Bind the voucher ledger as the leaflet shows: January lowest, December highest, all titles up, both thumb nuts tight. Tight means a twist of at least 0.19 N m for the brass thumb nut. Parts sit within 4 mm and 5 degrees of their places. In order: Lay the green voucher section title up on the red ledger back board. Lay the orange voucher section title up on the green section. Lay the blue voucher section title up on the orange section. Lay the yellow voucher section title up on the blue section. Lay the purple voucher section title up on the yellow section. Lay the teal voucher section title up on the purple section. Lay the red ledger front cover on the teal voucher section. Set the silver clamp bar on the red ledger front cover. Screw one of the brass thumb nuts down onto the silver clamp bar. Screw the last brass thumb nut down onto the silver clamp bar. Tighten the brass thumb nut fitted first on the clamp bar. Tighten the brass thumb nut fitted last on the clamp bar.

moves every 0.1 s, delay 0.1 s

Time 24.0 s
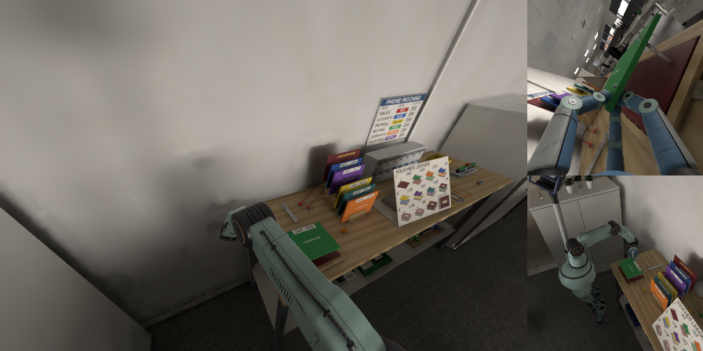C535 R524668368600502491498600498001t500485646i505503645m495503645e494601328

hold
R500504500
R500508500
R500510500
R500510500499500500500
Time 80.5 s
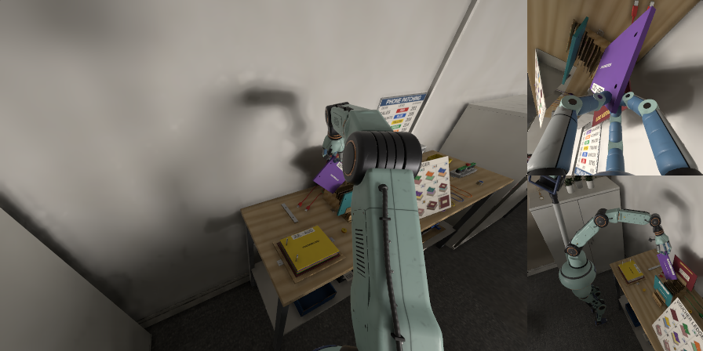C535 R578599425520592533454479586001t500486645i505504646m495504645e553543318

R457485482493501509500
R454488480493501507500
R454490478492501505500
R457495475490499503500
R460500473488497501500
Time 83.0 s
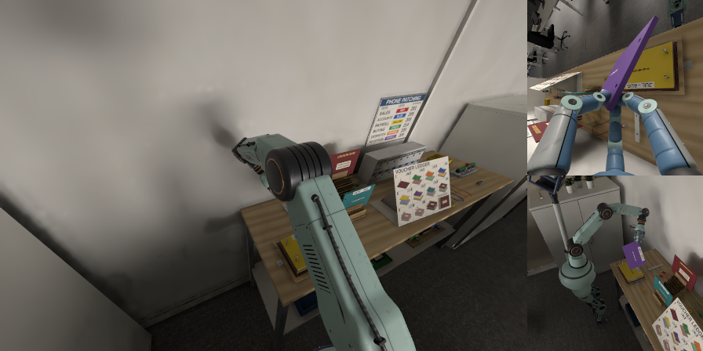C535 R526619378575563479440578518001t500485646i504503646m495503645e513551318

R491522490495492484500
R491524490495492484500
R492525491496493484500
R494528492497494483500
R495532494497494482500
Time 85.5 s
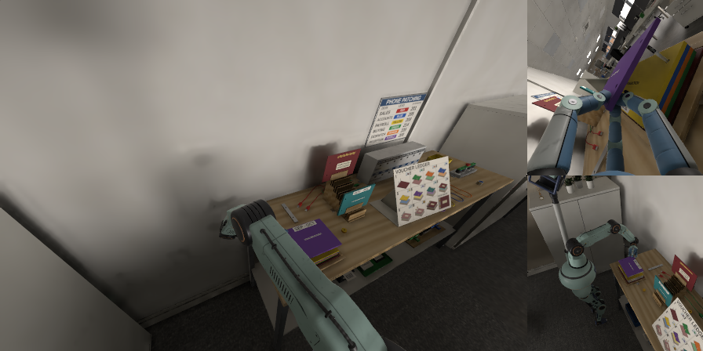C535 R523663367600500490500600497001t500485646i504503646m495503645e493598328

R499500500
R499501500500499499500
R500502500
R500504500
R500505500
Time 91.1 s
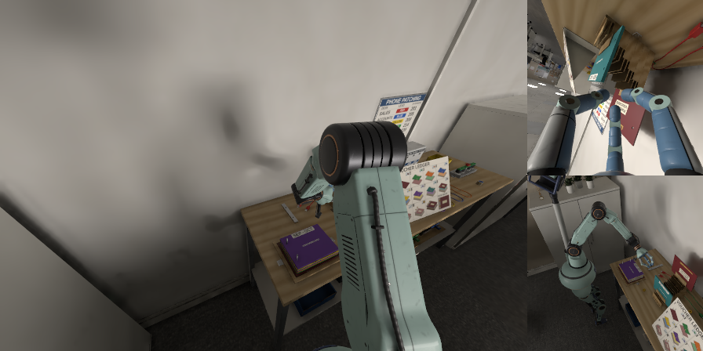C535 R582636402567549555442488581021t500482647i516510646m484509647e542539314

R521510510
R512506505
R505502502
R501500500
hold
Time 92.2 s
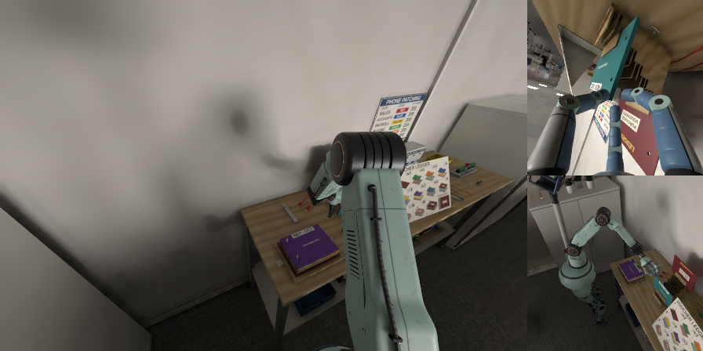C535 R596642408567549555442488581021t500482647i516510646m484509647e549545320

R513505506500500500500
R508503503
R502502501
hold
hold
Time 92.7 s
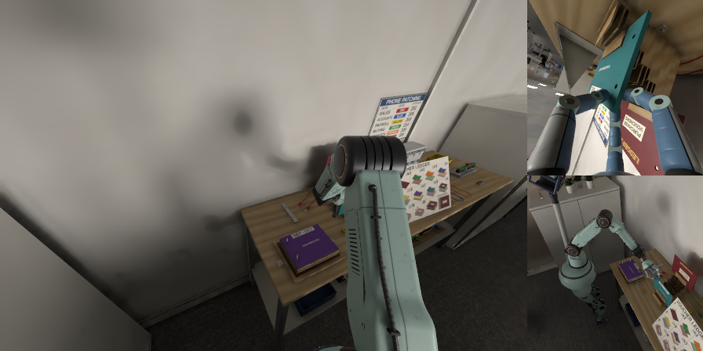C535 R600644410567549556442488581021t500482647i516510646m484509647e551546322

Rt500505500i496498500m505497500
hold
Rt500505500i496498500m505497500
Rt500500499i496497500m505497500
Rt500500499i496497500m506496499
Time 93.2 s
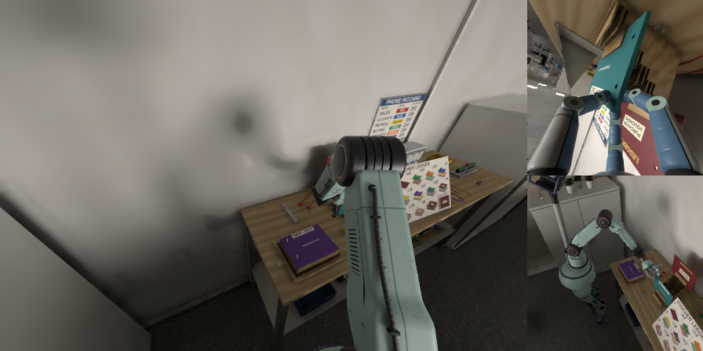C535 R600644410567549556442488581013t500485647i512508647m488507648e551546322

Ri496497500m506496499
Rt500501500i495497500m506496499
Rt500501500i495497500m505496499
Ri495496499
Rt500508497i492494495m509494494
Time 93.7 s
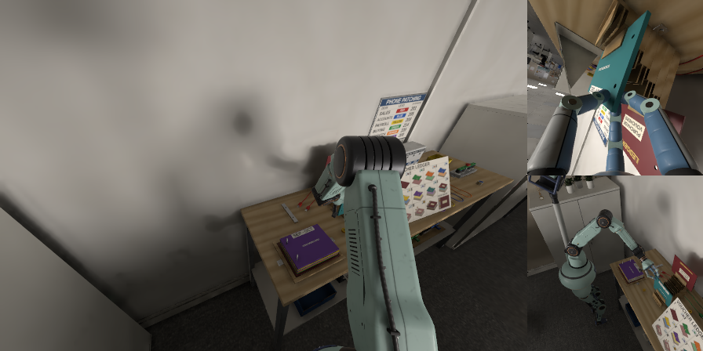C535 R600644410567549556442488581006t500483647i507505648m493504648e551546322

Rt500520489i478487482m523486481
Rt500530481i467481467m534480466
R500498500499500501500t500532478i465480463m536479462
R499491499498500505500i466480465
R498483499496500509500
R497477498494500513500t500530480
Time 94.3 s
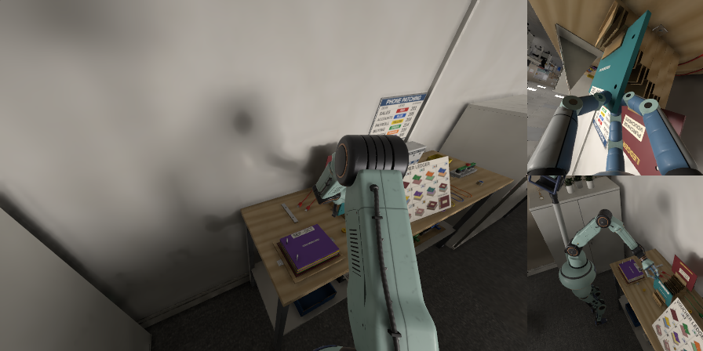C535 R600642410565553554443487581001t500486646i505504646m496504646e551543318

R496474497493500516500
R494474497493500516500
R492474497493500517500
R491476497492500517500
R491479497492499517500
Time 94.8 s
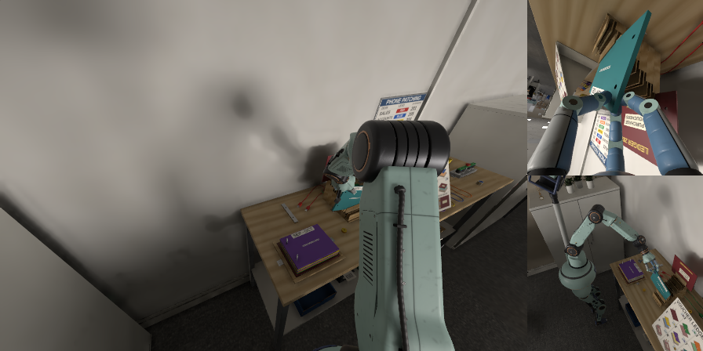C535 R596628408546576545448482583001t500486646i505504646m496504646e553534308

R489481496492500517500
R485482494492500517500
R477479491491499517500
R470475488491500515500
R464474484492500511500
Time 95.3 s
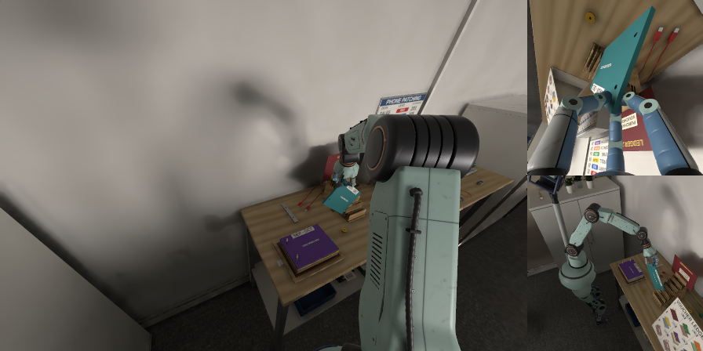C535 R587617404520592533454479586001t500486646i505504646m496504646e555531304

R459476481493500509500
R456479479493501507500
R456483479493501505500
R456489479491499503500
R456494479488497502500
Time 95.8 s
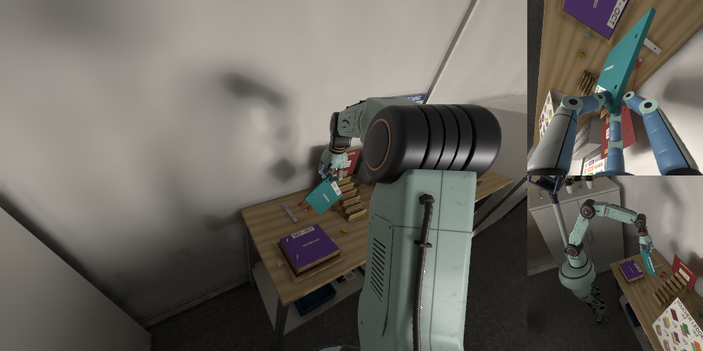C535 R564606394508597522457484589001t500486646i505504646m496504646e548526297

R463499483486493499500
R473502487486490497500
R479503490486489495500
R483503491487488494500
R484503493488487494500
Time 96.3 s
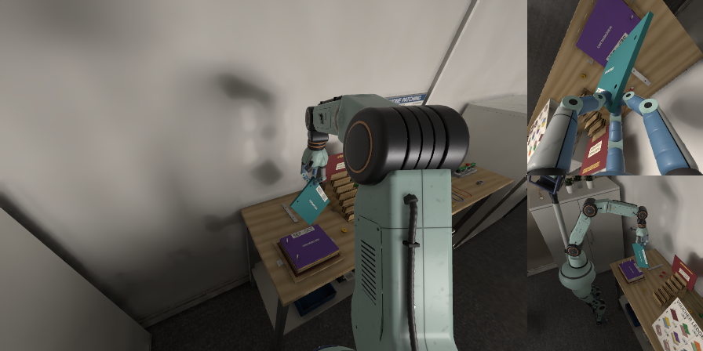C535 R547606386511599499443507582001t500486646i505504646m496504646e542529302

R485503493488487493500
R487504494489488492500
R488504494490488491500m535479464
R488504495490488491500
R488504494490488490500
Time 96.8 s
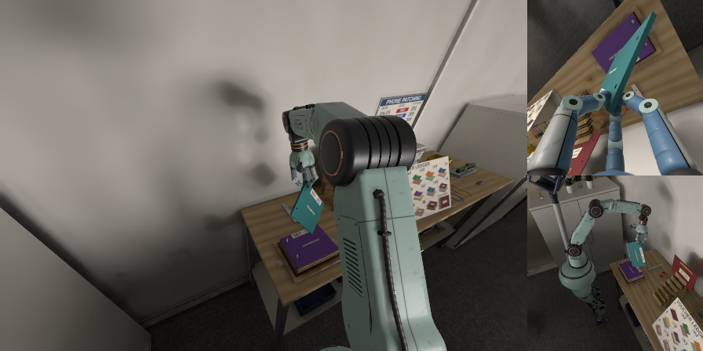C535 R540607382527595484428531562001t500486646i505503645m496503646e535535308

R488504495491488489500
R488504494492488489500
R487505494492489488500
R486507493492490486500
R486509494492491486500
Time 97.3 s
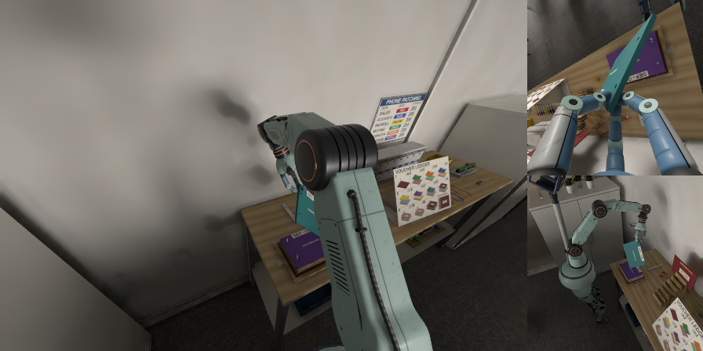C535 R534610378551583478426555539001t500486646i505503645m496503646e526540312

R487511493492491486500
R487514493493491486500
R487516493494491485500
R488519493494491484500
R488521493494491484500
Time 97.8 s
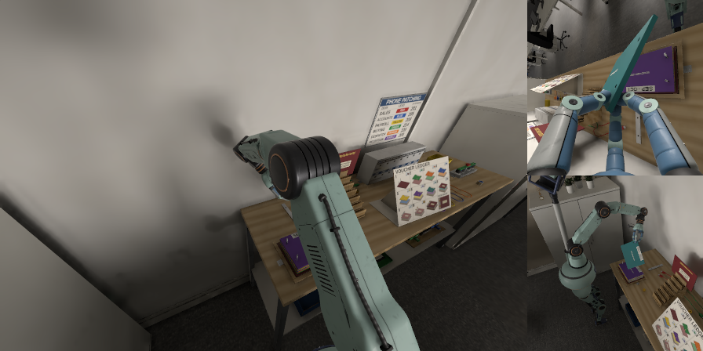C535 R527617375575563479439577518001t500486646i505503645m496503646e514548316

R489524494495492484500
R490526494496492484500
R491530494496493483500
R493531495496494483500t500531479
R495534496497494483500
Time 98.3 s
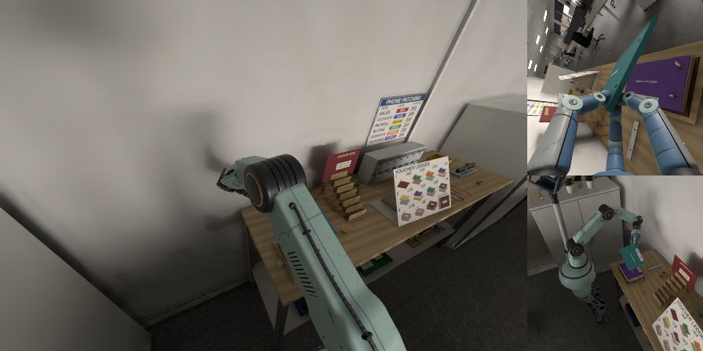C535 R522631372592536487464593504001t500485646i505503645m496503646e502563320

R496537497498495482500
R498543498498496482500
R500546499499497484500
R501537499499499488500
R501527499499499492500
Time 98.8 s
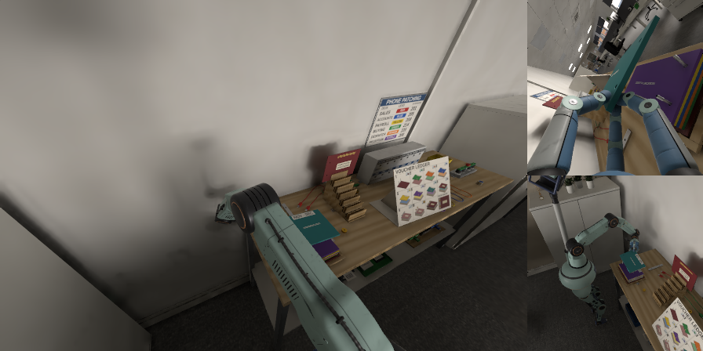C535 R521652371600506493494600499001t500485646i505503645m496503646e494589326

R501513499500499496500
R500505499
hold
hold
hold
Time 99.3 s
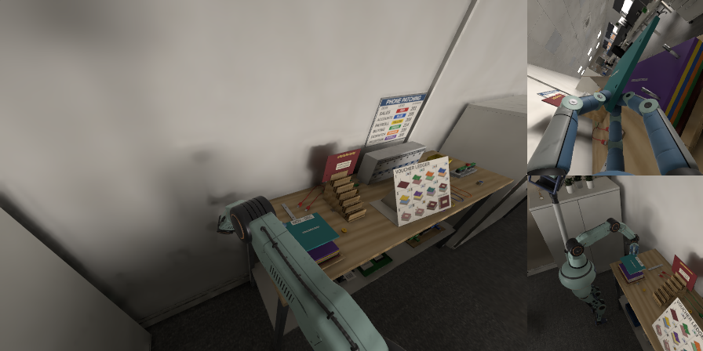C535 R521657371600501494499600498001t500485646i505503645m496503646e493594327

R502506496500501499500
R504512493500502499500
R505514492500502499500
R504512493501502500500
R502508495
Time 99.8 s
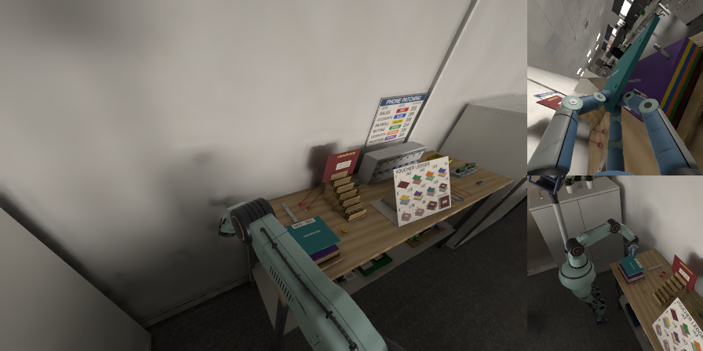C535 R523662368600501491499600499001t500485646i505503645m496503646e493597328

hold
hold
R500499500
hold
R500500500500499499500
R500501500
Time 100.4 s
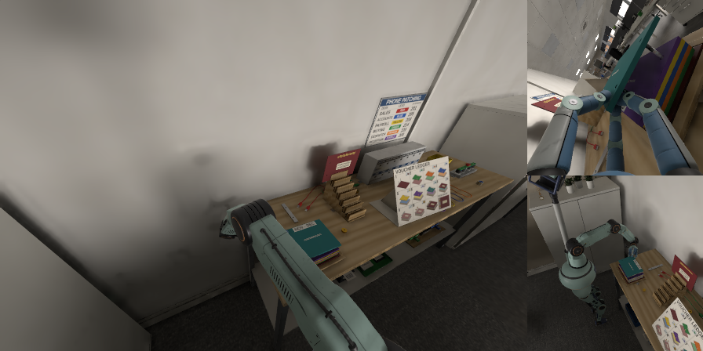C535 R523663367600501491499600499001t500485646i505503645m496503646e493597328

R500503500
R500505500500500499500
R500505500
R500505500
R500505500
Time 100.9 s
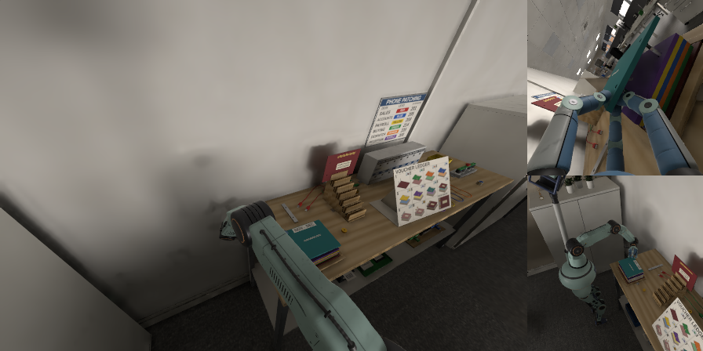C535 R523666367600501491499600500001t500485646i505503645m496503646e493600328

R500505500
R500505500
R500504500
R500502500
hold
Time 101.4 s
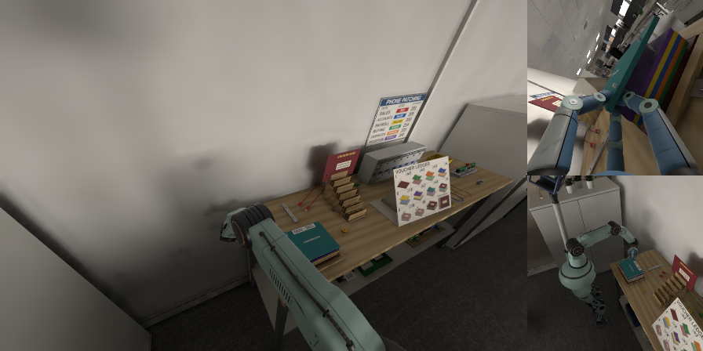C535 R523668368600501491499600500001t500485646i505503645m496503646e493602328

hold
R500501500500500500500t500517491i481489486m520488485
R499501500t500501500i499500500m501500500
R498500500t500498500i502501500m498501500
R496500501500499500500t500497499i503502500m497502500
R489500504500497502500t500495499i508505500m491505500
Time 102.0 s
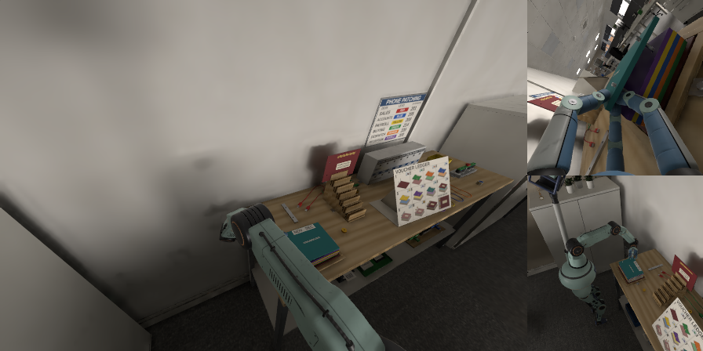C535 R522668368600501492499600500007t500482647i507504646m494504647e493602328

R482499506500495505500t500494499i510506500m491505500
R477495507500493507500t500498500m490504500
R477489507500491509500t500503500m495502500
R483477505500490511500i502500500m498500500
R491465503500488512500i499499500
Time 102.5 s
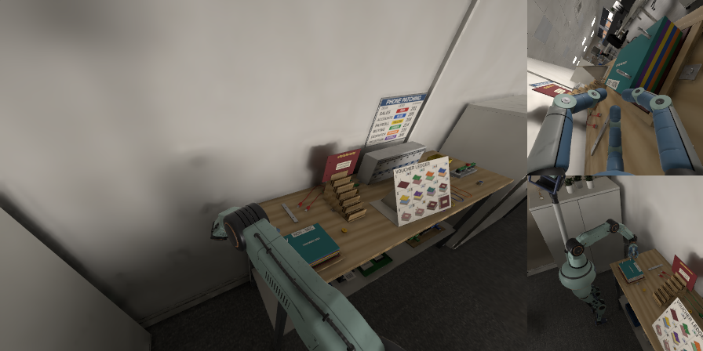C535 R512665371599513504487599498024t500480646i517510646m483510646e488591322

R500460505502490513500m501500500
R504459511506492514500
R510465517510496512500
R516473521513500510500
R519476524515503510500
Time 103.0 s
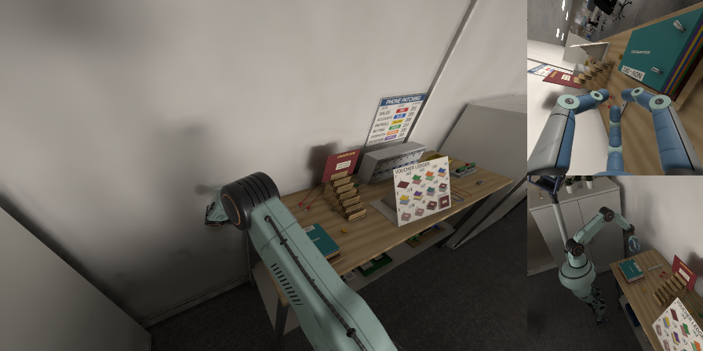C535 R514646378592534521464593506021t500481646i516510646m484510646e497563317

R519478523515504509500
R519479523515503509500
R519479523515503509500
R519479523515503509500
R518479523515503509500
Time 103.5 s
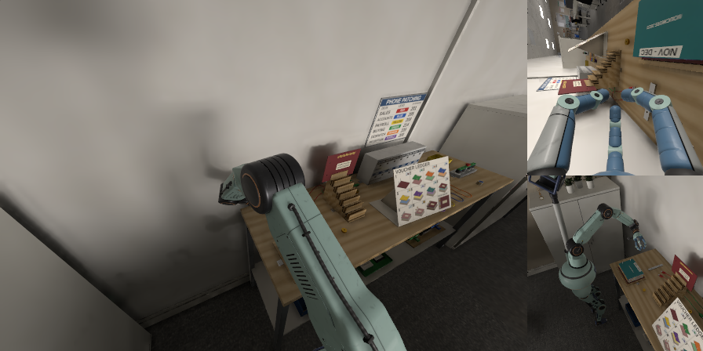C535 R525634391586543527450579534021t500481646i516509646m484510646e508553316

R518479523515503509500
R519479523515503509500
R520480523515503509500
R519480523515503509500
R520479523515504509500
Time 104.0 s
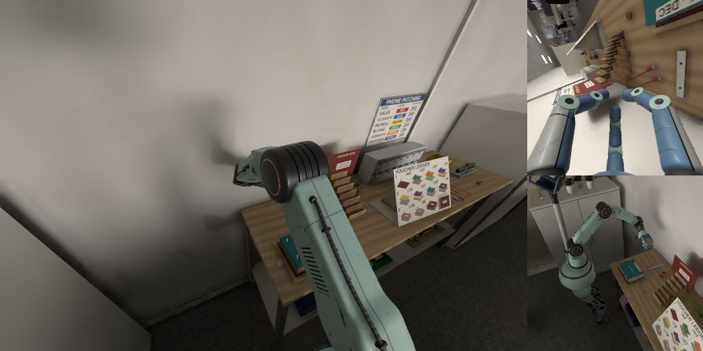C535 R535623404580549534441557557021t500481646i516509646m484510646e517546315

R519478523515504509500
R519479523516503509500
R519480523516503508500
R519480522515503509500
R519480522515503509500
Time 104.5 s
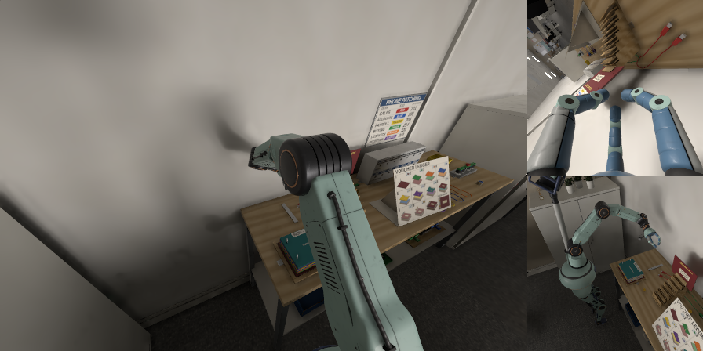C535 R545611417574551544438527574021t500481646i516509646m484510646e525543315

R519479523515503509500
R520481523515503508500
R524483525515503508500
R529490525512502507500
R534501522508501505500
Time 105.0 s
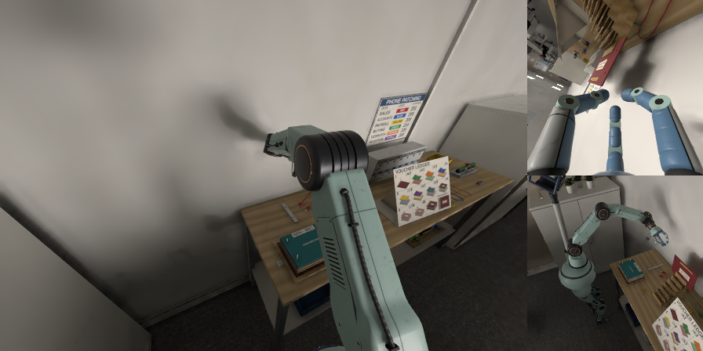C535 R557601430569550553442494581021t500481646i516509646m484510646e532543317

R535510518504500502500
R529512514
R522510510
R511505505
R504502501
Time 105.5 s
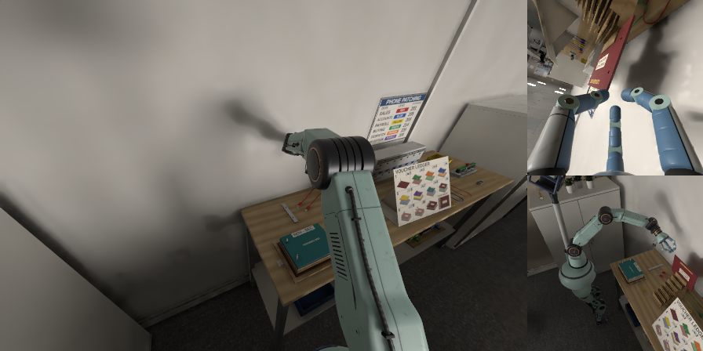C535 R573605438568549555442489581021t500481646i516509646m484510646e538548322

hold
hold
hold
R507504504
R514507508500501501500
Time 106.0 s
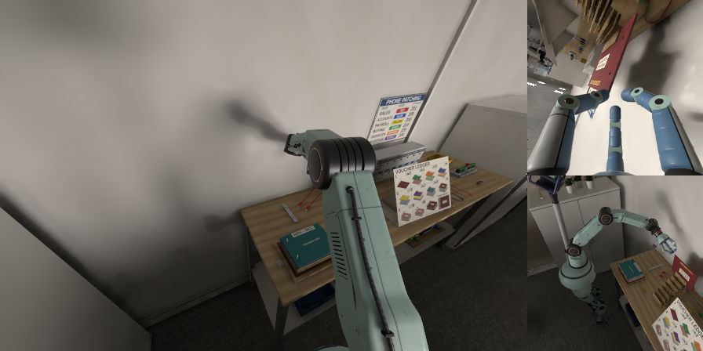C535 R573605439568549556442488581021t500482646i516509646m484510646e539548323

R517508508
R515507507501500500500
R514507506
R513505506
R508503503
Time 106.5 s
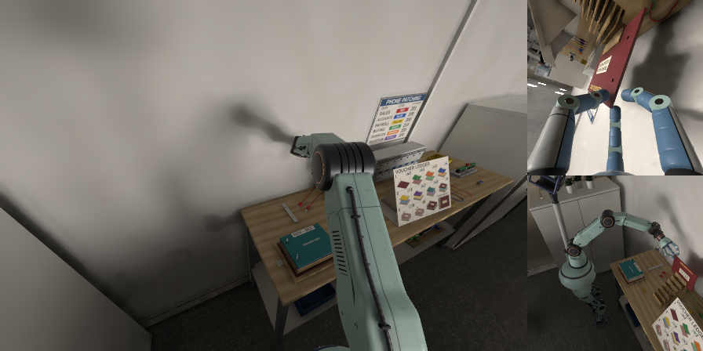C535 R582610443568549555443488581021t500481646i516509646m484510646e542553327

hold
R500500500
hold
Rt500504500i497498500m504497500
R500499500
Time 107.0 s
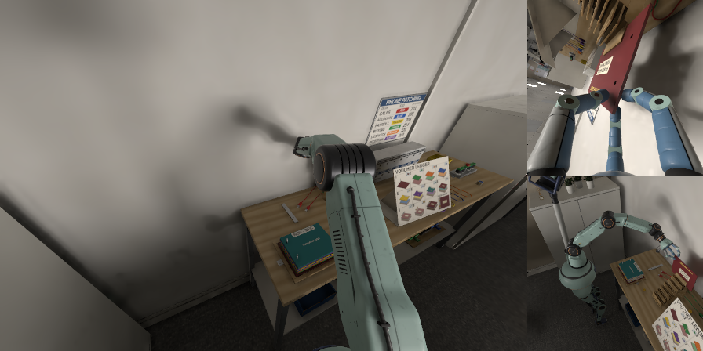C535 R583610444568549555443488581021t500482646i516509646m484509646e543553327

R499499499t500504500i497498500m504497500
R499499499t500504500i497498500m504498500
Rt500504500i497498500m504498500
Rt500504500i496498500m505498500
Rt500499500i496498500m505497500
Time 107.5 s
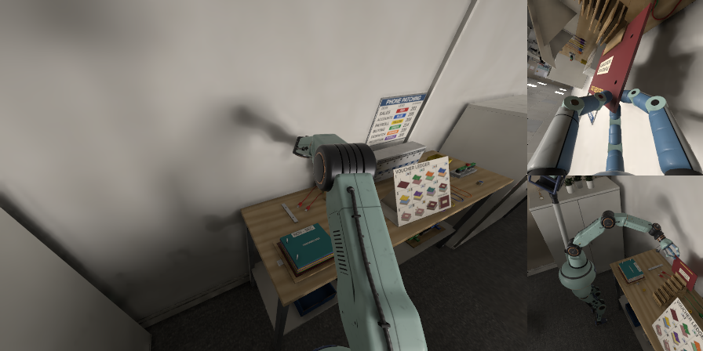C535 R583610443568549555443488581010t500487647i512507646m489507647e542553327

Ri496497500m505496499
Ri496497500m506496499
Ri495497500
R500499500499500501500i495497499
R500491500497500505500t500513494i485491490m515490489
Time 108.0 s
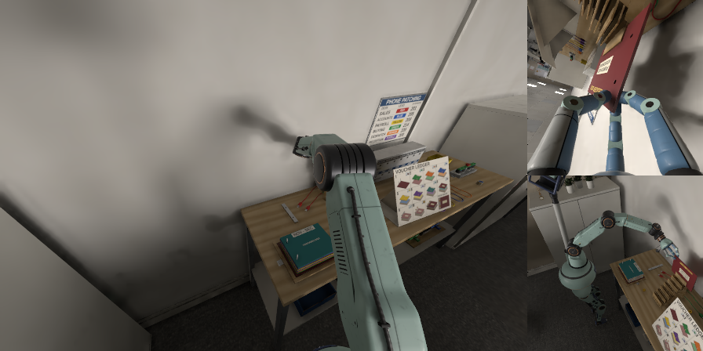C535 R583610443568549555443488581005t500485647i508505648m494504648e543553327

R499481500496500509500t500524486i473484476m528483475
R496474498494500513500t500532478i465480463m536479461
R493471497493500516500
R490471496493499517500
R487473495493499517500m535479463
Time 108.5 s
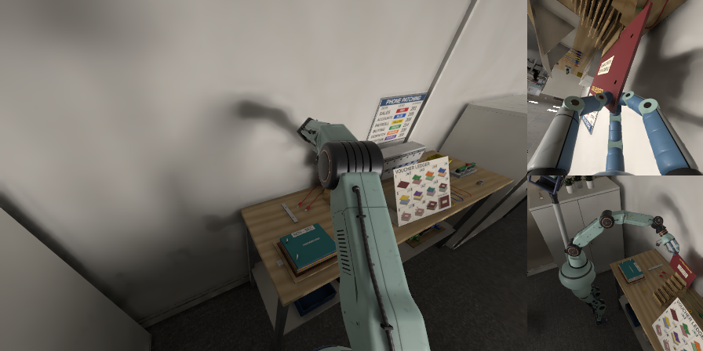C535 R580598442555568549446484583000t500488645i505503646m496503646e546551325

R484475493493499518500
R479478491493499518500
R473482487493499517500
R467487481493499517500
R462491475494500515500
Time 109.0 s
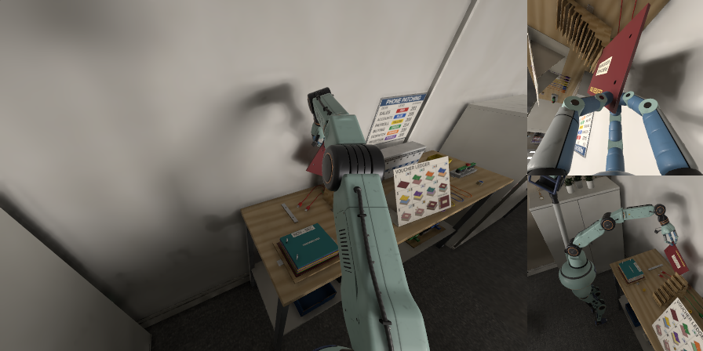C535 R568587436529587540451478584000t500489645i505503646m496503646e547553327

R459494470494500514500
R461496466494500512500
R462497463494500510500
R467500461491497507500
R471504462488494504500
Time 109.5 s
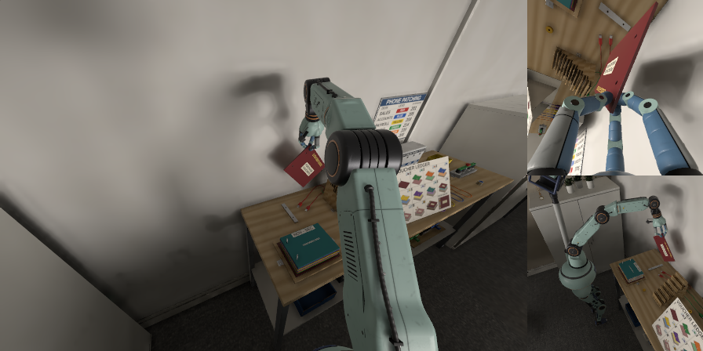C535 R546585419508595530455477586000t500488645i505503645m496503646e543538313

R479507469486492500500
R485509475485490497500
R488510479485489495500
R490510482486489494500
R491510484486489493500
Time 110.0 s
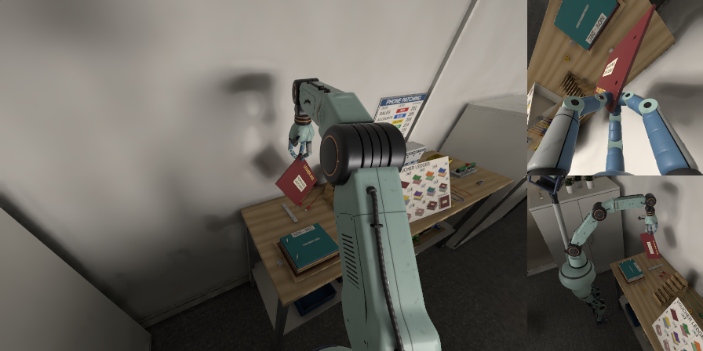C535 R536589403508599506439500579000t500488645i505503645m496503646e538539314

R491511485487489492500
R492511486488490491500
R492511486488490490500
R492511487489489489500
R492511487489489489500
